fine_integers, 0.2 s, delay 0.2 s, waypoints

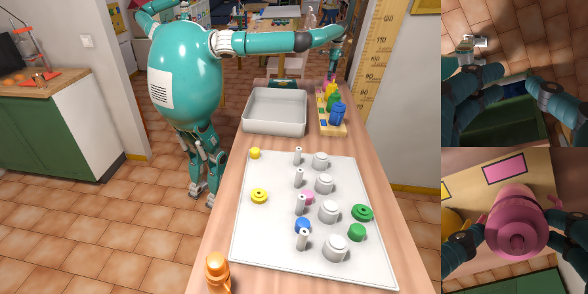R 493 -593 949, 1 -1 -100, 98 17 1, 51, tips 0 -34 145, 12 34 146, -12 35 146. L 333 329 1097, -1 0 -100, 100 8 -1, 19, tips 0 19 145, 12 -17 147, -12 -17 147. Base. Camera -874 -951 1475, 59 53 -61, 62 -78 -6
49285,-59303,94861,20126,23959,-21,5128,0,-3384,14473,1152,3415,14639,-1151,3494,14644,33282,32863,109690,-21209,-23082,181,1881,0,1869,14539,1152,-1724,14674,-1151,-1719,14674,0,0,0

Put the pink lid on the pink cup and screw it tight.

49286,-59283,94808,9208,29919,-78,6574,0,-4162,14566,1152,4081,14639,-1152,4150,14645,33317,32817,109662,-21250,-23094,192,1843,0,1878,14536,1152,-1734,14669,-1152,-1641,14675,-42,-22,-3
